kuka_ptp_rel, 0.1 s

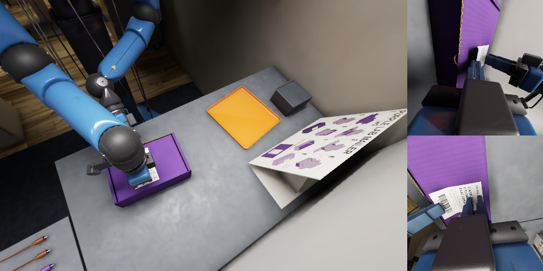R joints -20 26 71 0 -97 -65, 562 -41 105, 1 0 -100, 100 -9 1, 12. L joints -51 -5 92 -53 -57 156, 473 -32 102, 85 2 -53, 53 -5 85, 0. Torso joints 829. Base. Camera 764 -6 678, -36 30 -88, 52 85 8

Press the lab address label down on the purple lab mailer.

R: PTP_REL {A1 -0.01, A2 0.11, A3 -1.27, A4 0.00, A5 1.14, A6 0.01}
L: PTP_REL {A1 0.05, A2 0.01, A3 -0.02, A4 0.03, A5 0.04, A6 -0.03}
L: GRIP(0.5)
